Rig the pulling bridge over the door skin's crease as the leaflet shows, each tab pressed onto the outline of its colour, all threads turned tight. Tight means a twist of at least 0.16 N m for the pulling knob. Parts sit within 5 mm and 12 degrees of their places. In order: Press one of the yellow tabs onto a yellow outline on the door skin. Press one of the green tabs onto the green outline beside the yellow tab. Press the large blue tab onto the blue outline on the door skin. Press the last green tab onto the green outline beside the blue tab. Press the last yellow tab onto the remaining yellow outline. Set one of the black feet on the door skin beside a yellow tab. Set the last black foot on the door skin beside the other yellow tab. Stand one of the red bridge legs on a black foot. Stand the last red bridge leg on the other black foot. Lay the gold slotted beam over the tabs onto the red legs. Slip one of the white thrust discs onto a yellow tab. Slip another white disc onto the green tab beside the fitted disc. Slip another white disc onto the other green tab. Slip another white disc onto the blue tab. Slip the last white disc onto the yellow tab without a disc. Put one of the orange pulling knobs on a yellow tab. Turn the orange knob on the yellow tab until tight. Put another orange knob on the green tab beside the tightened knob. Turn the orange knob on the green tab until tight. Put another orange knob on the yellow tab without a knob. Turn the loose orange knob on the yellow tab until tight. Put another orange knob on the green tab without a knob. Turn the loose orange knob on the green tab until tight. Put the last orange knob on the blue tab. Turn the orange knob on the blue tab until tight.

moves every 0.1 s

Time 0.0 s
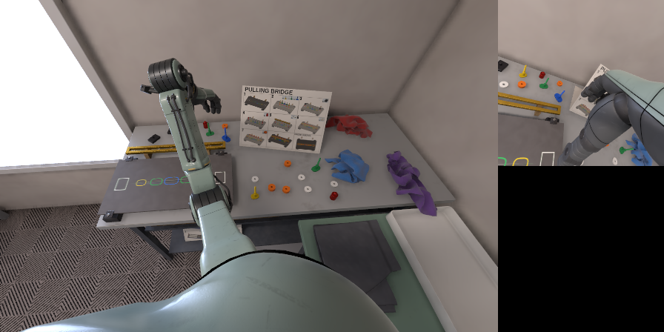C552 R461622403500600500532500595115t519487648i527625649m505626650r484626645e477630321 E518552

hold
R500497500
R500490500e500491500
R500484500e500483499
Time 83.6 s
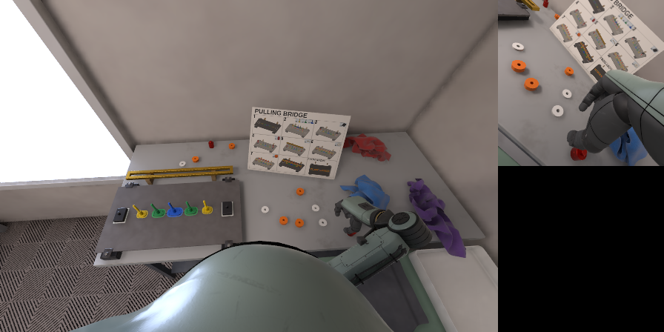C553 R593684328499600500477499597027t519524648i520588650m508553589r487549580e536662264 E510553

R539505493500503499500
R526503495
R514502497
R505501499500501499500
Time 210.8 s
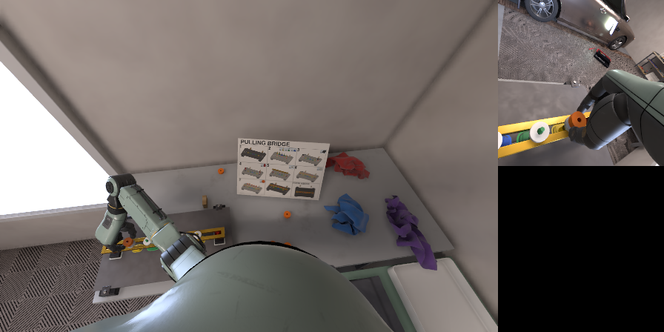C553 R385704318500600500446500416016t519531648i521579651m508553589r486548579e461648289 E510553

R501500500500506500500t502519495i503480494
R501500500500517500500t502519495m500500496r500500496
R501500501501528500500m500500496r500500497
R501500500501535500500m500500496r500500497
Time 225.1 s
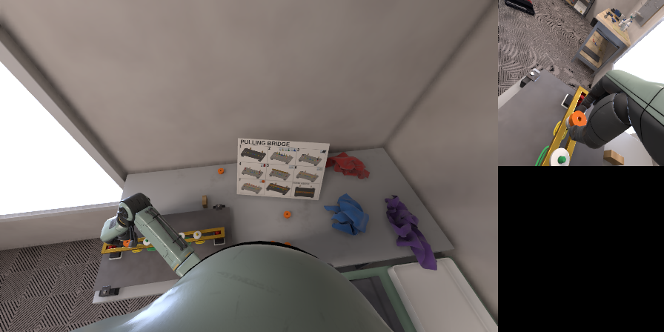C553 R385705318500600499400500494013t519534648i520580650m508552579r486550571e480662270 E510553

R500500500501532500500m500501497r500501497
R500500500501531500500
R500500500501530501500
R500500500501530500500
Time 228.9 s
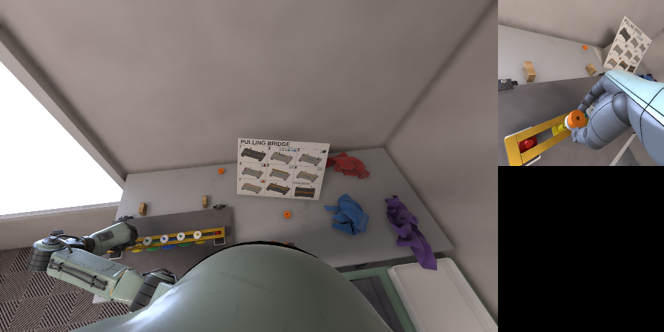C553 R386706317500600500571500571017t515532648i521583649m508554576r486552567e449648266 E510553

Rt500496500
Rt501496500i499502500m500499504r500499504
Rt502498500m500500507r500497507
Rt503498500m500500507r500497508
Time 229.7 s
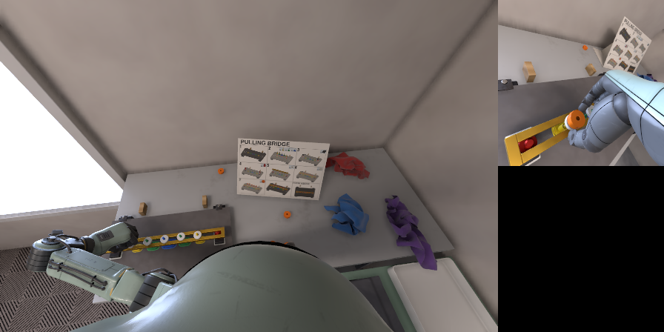C553 R386705317500600500570500571024t519526648i520586650m508554585r487548579e449648266 E510553

R500490500500491500500t501497500i500503500
R500486500500488500500t501496500i500504500m500500502
R501484500500487500500
R503482502500491500500m500499502
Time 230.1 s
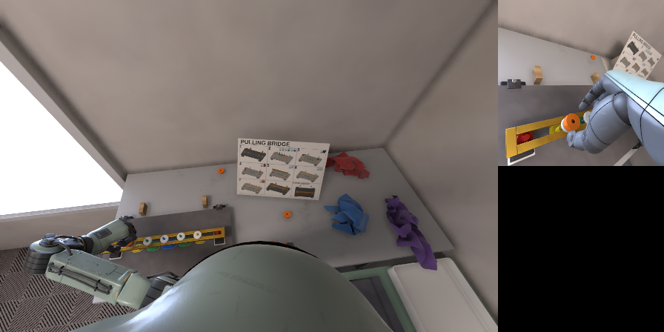C553 R386699317500600500557500582029t519523648i520589650m508553588r487548580e453652264 E510553

R505481506500495501500
R511484517501495501500
R519488529501494500500
R528496540500493500500
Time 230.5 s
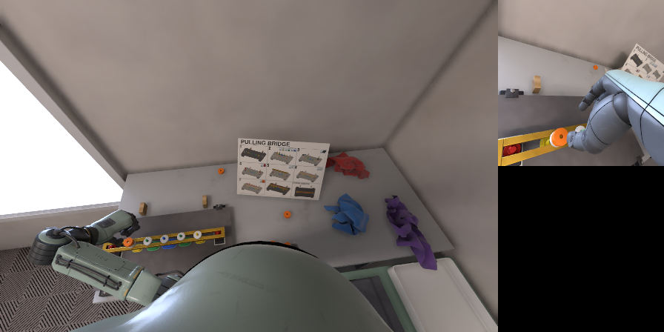C553 R391692325499600501550500587029t520523648i520590650m508552589r487548580e458654266 E510553

R534503546501492501500
R537508548501492501500
R537510549501492500500
R536512549501493500500
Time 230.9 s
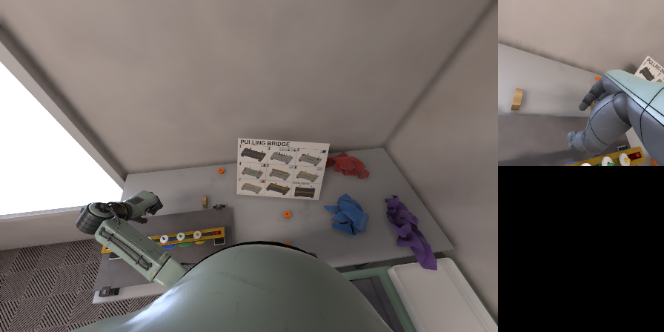C553 R406695346498600500538500592029t520522648i520590650m508552589r487548580e470658271 E510553

R536513548501493500500
R536514548501493500500
R536515548501493500500
R536515547501493500500
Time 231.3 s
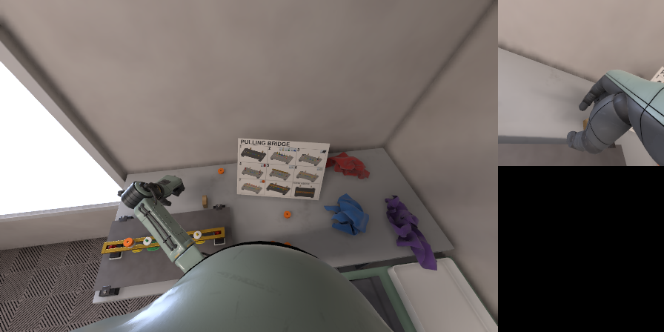C553 R423701368499600500527500596029t520522648i520590650m508552589r487548580e478660277 E510553

R536514547501493500500
R536514548501494500500
R536515548501494501500
R536516548501493501500
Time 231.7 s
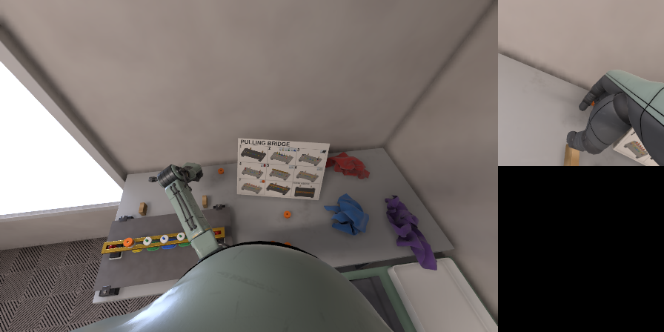C553 R439708389499600499517501599029t520522648i520590650m508552589r487548580e483658285 E510553

R536515548501493500500
R536515548501494500500
R536515547501494500500
R533514543502494500500
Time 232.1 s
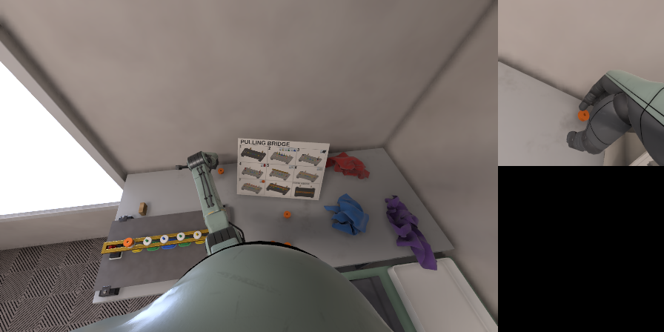C553 R455714410500600499506501600030t520522648i520590650m508552589r487548580e487652299 E510553

R528512537502495500500
R521509527501497500500
R513505518501498500500
R505502508
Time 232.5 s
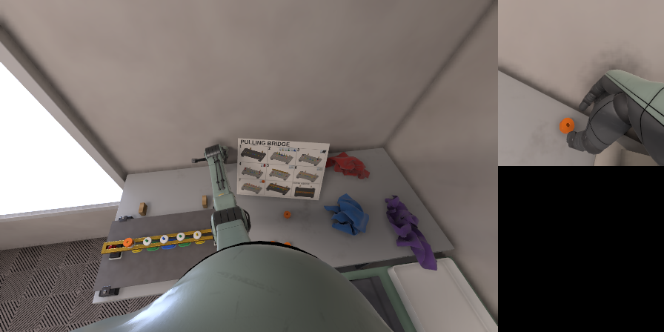C553 R465719423500600500500500600030t520522648i520590650m508552589r487548580e490645310 E510553

R501500502
hold
hold
R499509500
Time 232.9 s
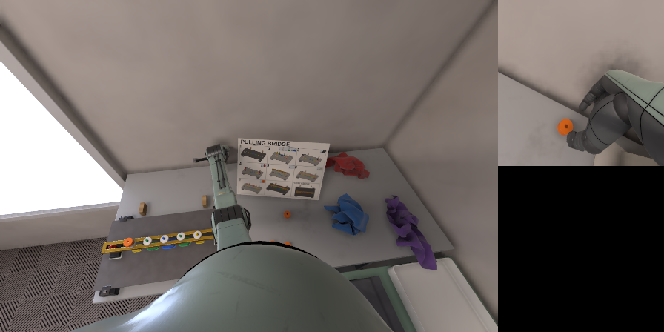C553 R466719423500600500500500600030t520522648i520590650m508552589r487548580e490645311 E510553

R499519500t500501500
R499524500t500505500i500497500
R500525500
R500521501i500497500
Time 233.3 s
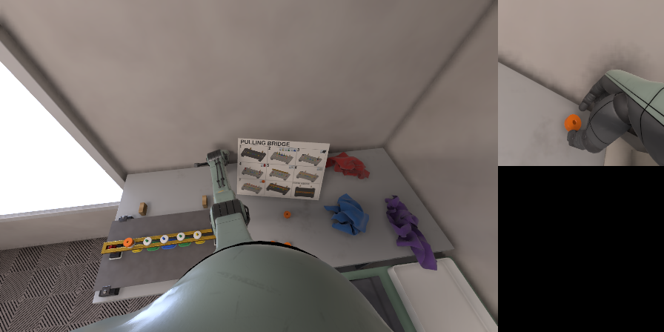C553 R465729423500600500500500600025t520526648i520588650m508552589r487548580e489641315 E510553

R500514500t500503500i500497500
R500506500i500497501
Rt500502500i500497500
Rt500503500i500496500
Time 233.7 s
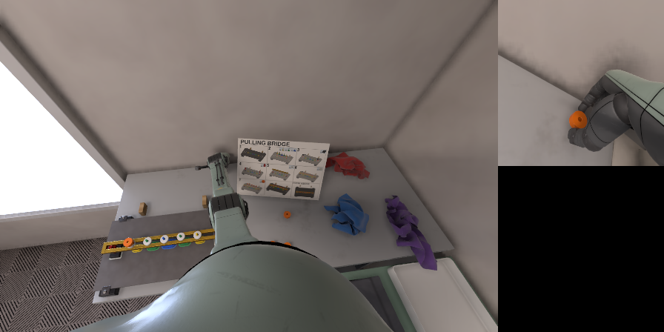C553 R465733423500600500500500600021t520529648i520585650m508552589r487548580e488639317 E510553

Ri500494500
Ri500496500
Rt500503500i500499500
Ri501496499
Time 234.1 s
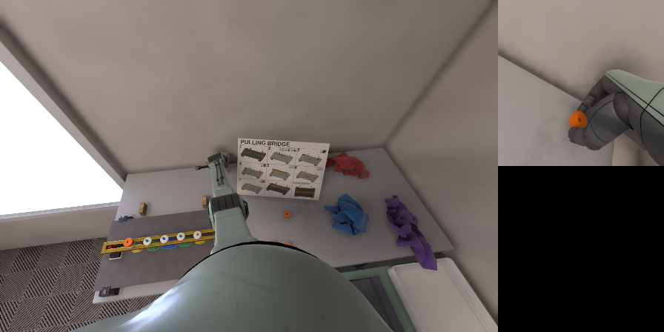C553 R465732423500600500500500600017t520530648i520581650m508552589r487548580e488639317 E510553

Rt500510498i501489497m500500497r500500497
Rt501516496i503482495m500499496r500500496
Rt501518495i502482495
Ri503482495m500500496r500500497
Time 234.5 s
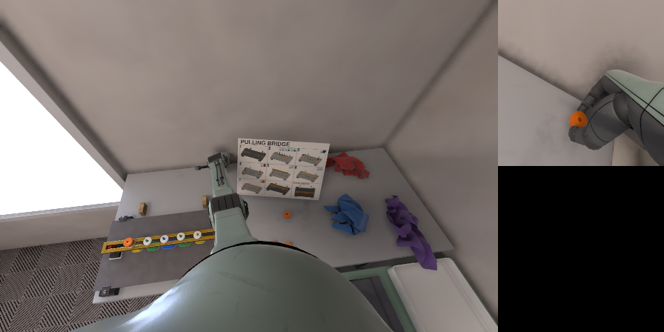C553 R465733423500600500500500600014t520532648i520579650m508552586r487548576e489639317 E510553

Rm500500496r500500497
Rm500500496r500500497
Rm500500496r500501497
Rm500500496r500501497
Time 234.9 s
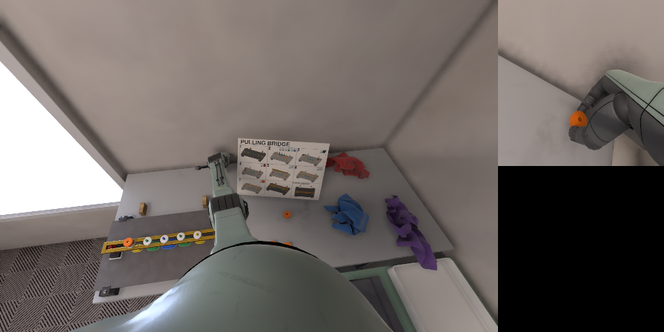C553 R465733423500600500500500600014t520532648i521579650m508552580r487549572e488639317 E510553

hold
Rm500501497r500501497
hold
R500497500
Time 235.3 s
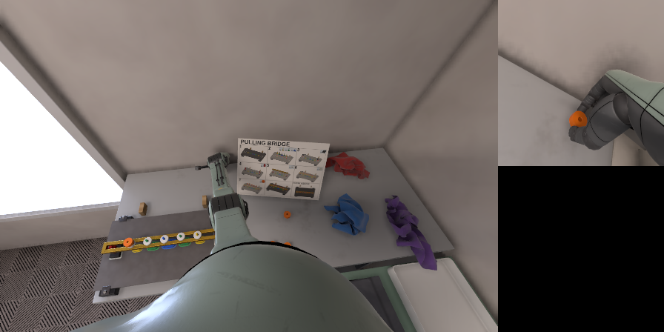C553 R465732423500600500500500600015t520532648i521579650m508553577r486550569e488639317 E510553

R500493500m500501499r500501498
R500489499
R500485499
R499477497500498500500
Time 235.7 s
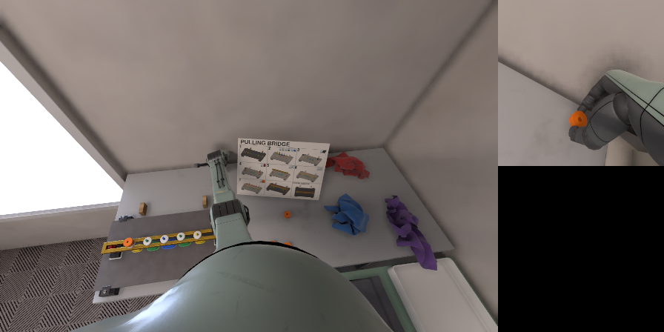C553 R465726423500600501500499600015t520532648i521579650m508554576r486551567e489642314 E510553

R497470494499496500500
R492470486499491500500
R487473478500486500500
R483476472500482500500
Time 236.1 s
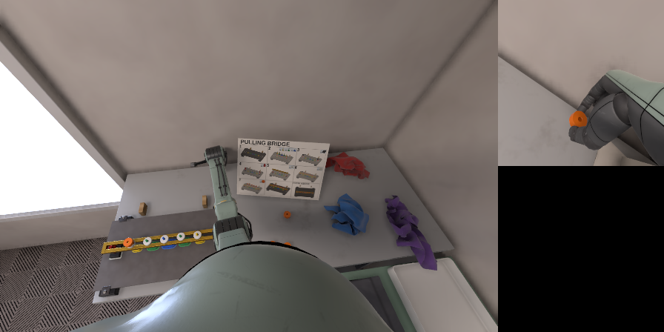C553 R461713416500600501484499599015t520532648i521579650m508554576r486551567e491649304 E510553

R477476464499476500500
R473476457499471500500
R472479454499470500500
R472481454499470501500t502517495r500501500
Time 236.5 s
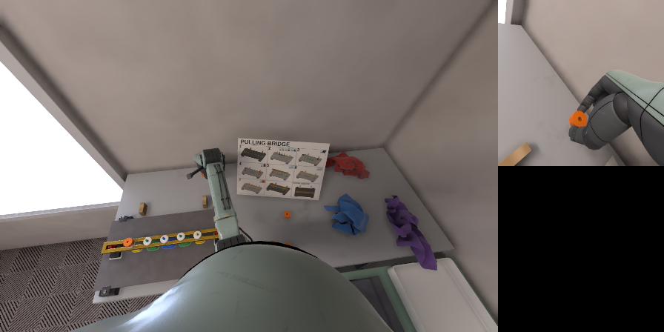C553 R449703397500600502444499583015t520532648i521579650m508554576r486551567e493656293 E510553

R472483455499470501500
R471484455499469500500
R471485454499469500500
R472485455498470501500
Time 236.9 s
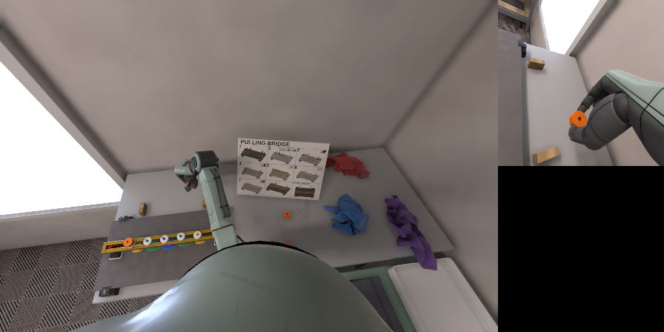C553 R436696377500600502413499549015t520533648i521579650m508554576r486552567e493659286 E510553

R472487455498470501500
R472487455498469500500
R471488454498469500500
R471488455499470501500
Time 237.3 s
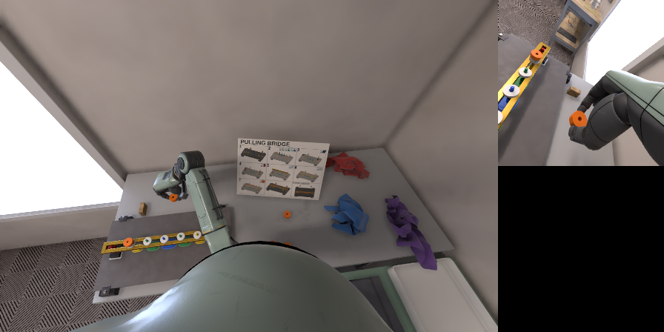C553 R424690356499600502400499505015t520533648i521579650m508554576r486552567e489659285 E510553

R471490455499470501500
R472491454498470500500
R472493454498470500500
R472495456499470500500
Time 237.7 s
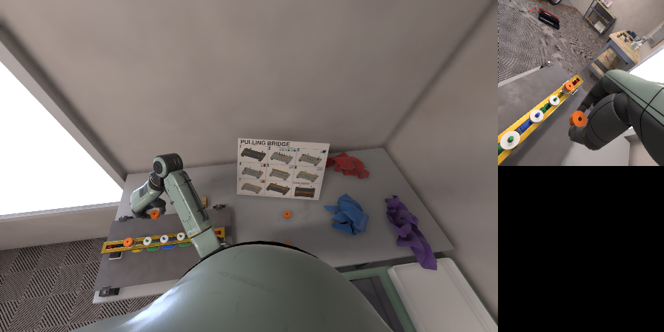C553 R413686339499600501406499465015t520533648i521579650m508554576r486552567e483658285 E510553

R473499458499472500500
R476506462498475500500
R482514472498481500500
R488520482499488500500
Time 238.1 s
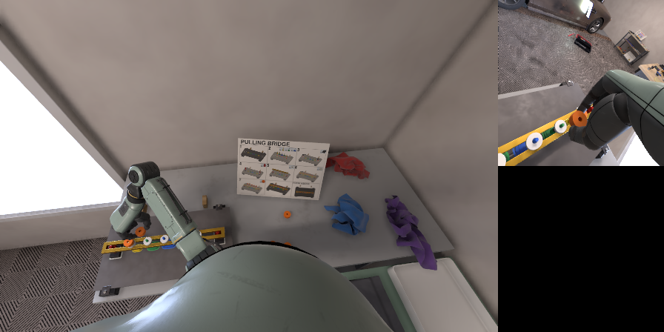C553 R402690322499600500427499432015t520533648i521579650m508554576r486552567e476656284 E510553

R495521492
R499516498499499501500
R500508499
R500502500
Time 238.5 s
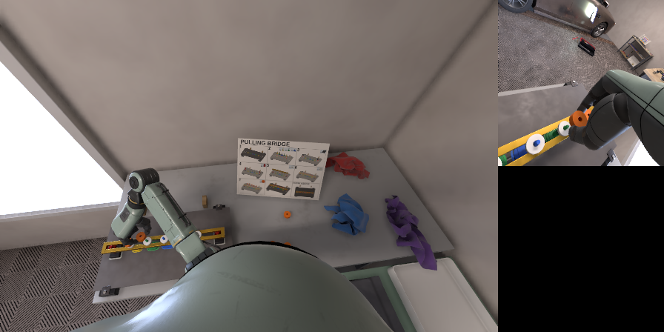C553 R401696320498600499429498430015t520533648i521579650m508554576r486552567e475657283 E510553

hold
hold
R501507500500500501500
R502514501
R502515500
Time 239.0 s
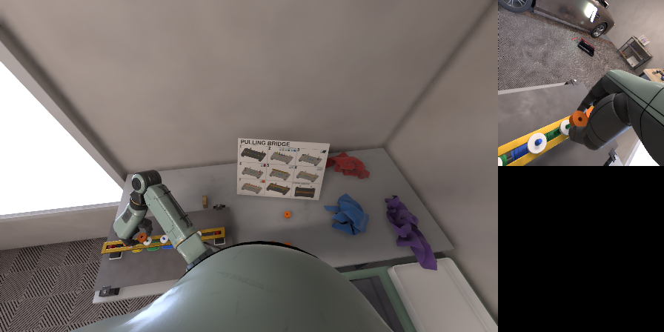C553 R402699320497600499429497430015t520533648i521579650m508554576r486552567e476657282 E510553

R500513500
R500510500
R500507500
R500504500
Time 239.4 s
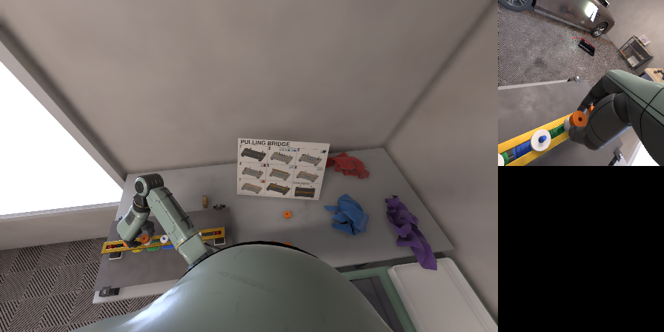C553 R402704321498600499429497430015t521533648i521579650m508554576r486552567e477657282 E510553

hold
hold
R500500500500511501500
R501500500500524501500
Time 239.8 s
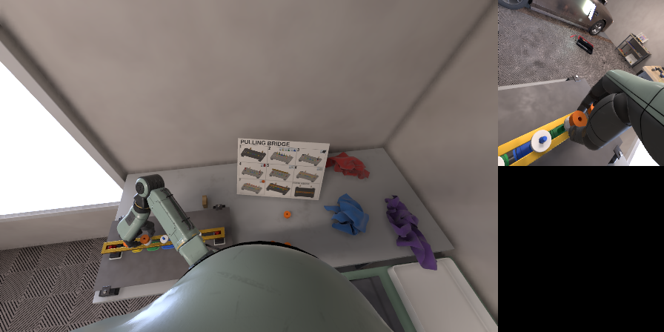C553 R402704320497600499424497435015t521533648i521579650m508554576r486552567e479659280 E510553

R501500499500533500500
R501500499500538500500
R500500499500539501500
R500500499501536501500
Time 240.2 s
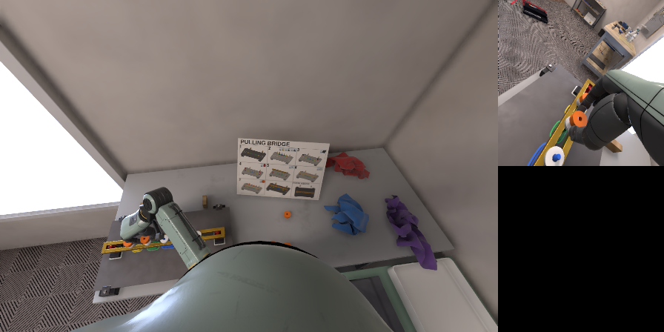C553 R402704320497600500401497484015t520533648i521580650m508554576r486552567e489664267 E510553

R500500499501533500500
R500500499501532500500
R500500499501531501500
R500500499501530501500
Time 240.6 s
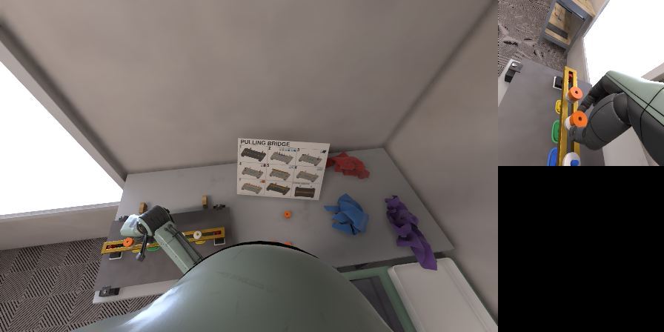C553 R402704320498600502406497533015t520533648i521580650m508554576r486552567e495667257 E510553

R500500500501529500500
R499500500500529500500
R499500499500529500500
R500500499501528500500
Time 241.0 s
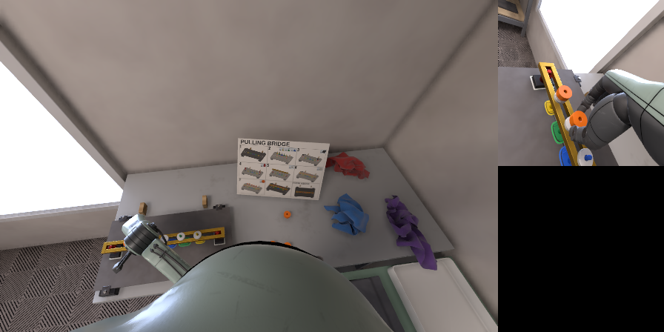C553 R401704320499600502426497567015t520533648i521580650m508554576r486552567e497667254 E510553

R500500500501528500500
R499500500500529500500
R499500500500531499500
R499501500500533499500t503517496i502482495
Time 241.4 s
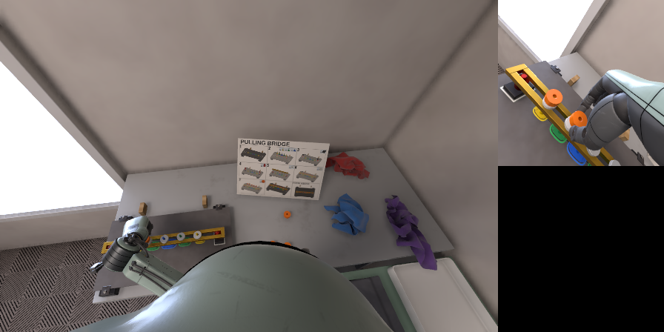C553 R401704320500600503468497595015t520533648i521580650m508554576r486552567e491666255 E510553

R499501500500535499500
R499500500500538499500
R499501500500541499500
R499501500500540499500t502512497i502487497
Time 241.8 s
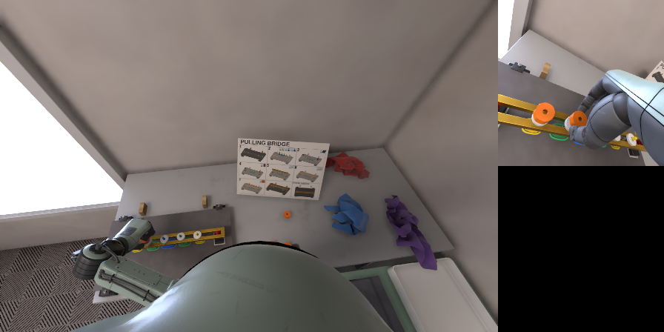C553 R401704320501600503526497596015t520533648i520580650m508554576r486552567e476663259 E510553

R499500500500533499500t500503499i500496499
R499500500499524499500t500499500i500501500
R500500500499512499500
Rt501499500
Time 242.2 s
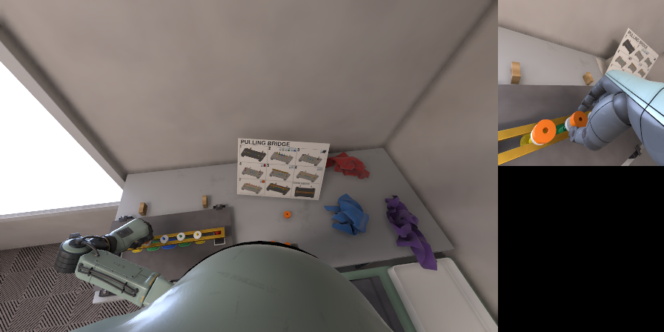C553 R401704320502600502559497580017t520531648i520582650m508554576r486552567e466658262 E510553

Ri500501500
Rt500498500i499502500
R500500500499498500500t500498500
R501500500499488501500
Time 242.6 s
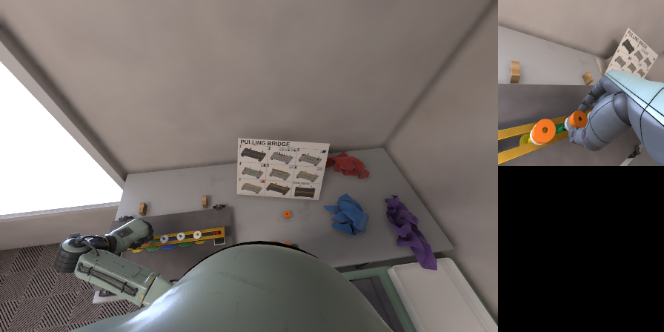C553 R401704320503600502558497581020t520530648i520583650m508554576r486552567e466658263 E510553

R503499500498476502500m500499503r500499502
R503499500498467502500t500499501i500501500m500499507r500497507
R502499500499461501500t500498501m500498509r500497508
R501500500500460501500i500501500m500499508r500498508
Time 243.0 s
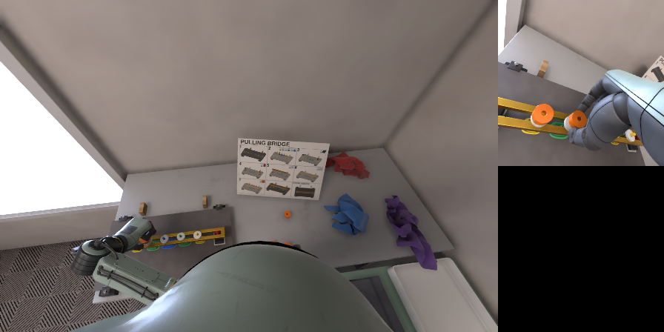C553 R402704320501600499523500597021t520528648i520584650m508553581r487550571e479663259 E510553

R500500500501463501500m499500506r500499506
R500500500501465501500m499500503
R500500501500466501500m500501502r500500502
R500500501500468501500m500501502r500500501
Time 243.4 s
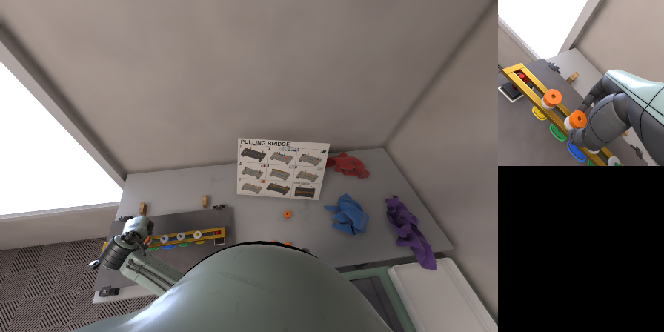C553 R402704320501600500460500592022t520527649i520585650m508552588r487548579e492666256 E510553

R500500500500470501500
R500500500500470501500
R500500501500470501500
R500500501499470501500
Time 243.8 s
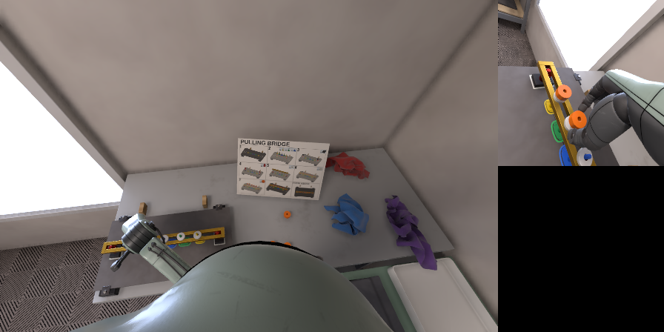C553 R402704321501600501423500564023t520527649i520585650m508553589r487548579e496667256 E510553

R500500500499470500500
R500500500500470500500
R499500501499469501500
R500500501499467500500
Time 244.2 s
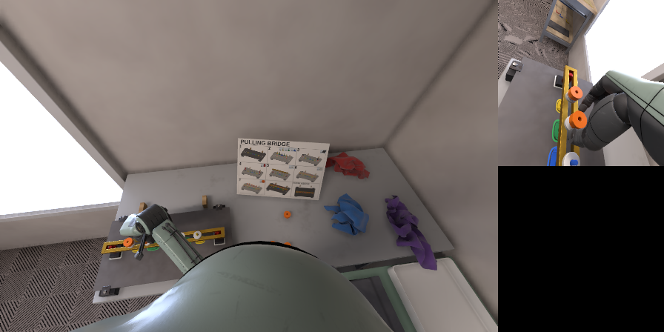C553 R401704321500600501402500521023t520527649i520585650m508553589r487548579e493666261 E510553

R500500501499467500500
R499500500499465500500
R500500500499462499500
R500499500499460499500t500501500i500499500
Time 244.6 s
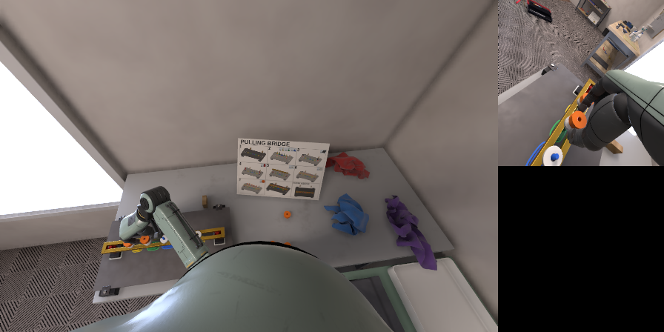C553 R401704321500600501406500467023t520527649i520585650m508553589r487548579e485662272 E510553

R499499500499465500500t500503499i500497499
R500499501499473500500t500501500i500499500
R500499500499484499500t499503500i500496500
R500499499500494499500t499503500
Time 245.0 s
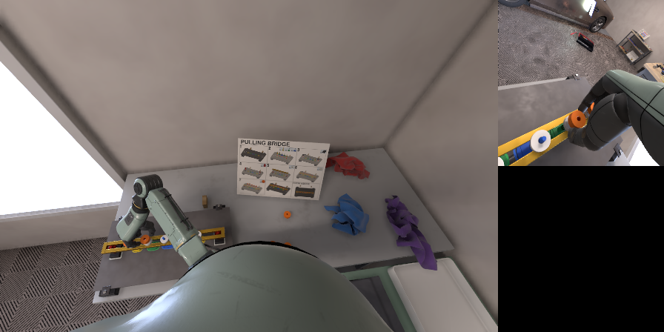C553 R401704321499600500427500431020t520529649i520584650m508553589r487548579e477657281 E510553

R501500499t499504500i500495500
Rt500501500i500495500
Rt500499500i500495500
Rt501505499i501494499m500500499
